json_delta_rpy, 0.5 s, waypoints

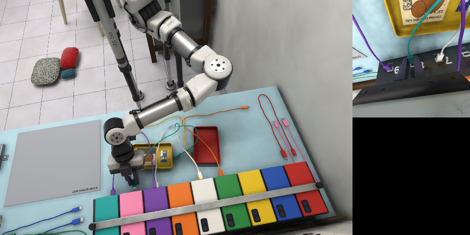R 759 -230 53, 51 -9 -86, 18 98 0, 15. Base. Camera 928 -93 795, -43 11 -90, 33 94 -5

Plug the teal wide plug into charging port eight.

{"arm": {"position": {"x": 4.5, "y": -0.8, "z": -1.4}, "rotation": {"roll": -0.1, "pitch": -0.1, "yaw": 0.0}, "grip": 0.00}, "base": {"forward": 0.2, "left": 0.0, "turn_left": 0.0}}
